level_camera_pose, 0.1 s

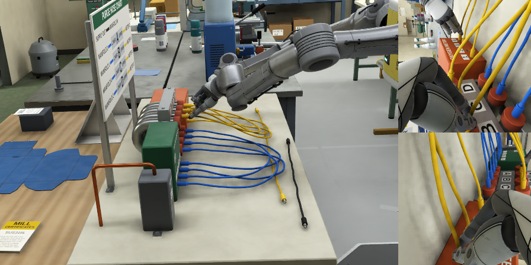R -40 672 1965, -74 67 5, -3 4 -100, 0, tips 17 40 135, 18 58 136, 7 47 75, -11 45 67. L -53 573 1605, -74 67 1, -4 -4 -100, 0, tips 17 -40 135, 18 -57 136, 7 -47 73, -11 -44 65. Base. Camera 724, -2 37 93, 100 5 0
R490668741426567505497504400000t500500500i500500500m500500500r500500500 L487643651426567501496496400000t500500500i500500500m500500500r500500500 B500500500

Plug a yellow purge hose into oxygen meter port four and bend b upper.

R486668741426567505497504400000t502519493i503480492 L483644651425566500497496400000t505459479i508540476m500500498r500499497
